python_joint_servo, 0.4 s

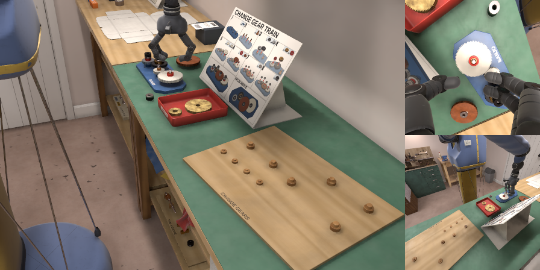R joints 98 1 -114 103 -64 3 37, 611 177 951, -1 2 -100, -89 45 2, 46, tips 0 -35 159, 15 33 160, -15 33 160. Torso joints 820. Base. Camera 317 -1288 1571, 23 81 -54, 96 -27 1
arm.servo_j([1.711, 0.026, -1.991, 1.798, -1.119, 0.051, 0.653])
arm.gripper.move(0.046)
arm.move_thumb(0.000, -0.035, 0.159)
arm.move_index(0.015, 0.033, 0.160)
arm.move_middle(-0.015, 0.033, 0.160)
torso.move(0.820)
base.move(0.000, 0.000, 0.000)

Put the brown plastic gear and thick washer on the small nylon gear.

arm.servo_j([1.703, -0.113, -1.991, 1.551, -1.123, 0.139, 0.519])
arm.move_index(0.015, 0.034, 0.160)
base.move(0.000, 0.000, -0.001)
